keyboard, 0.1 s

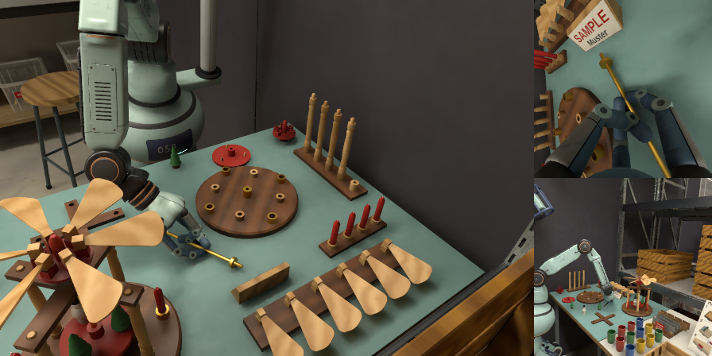R -112 613 535, 69 71 -16, -69 71 14, 15, tips 0 27 99, 9 9 147, -6 -3 145. Base. Camera 1432, 2 62 78, 100 -4 0

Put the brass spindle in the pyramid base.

> x1 middle -4 4 2
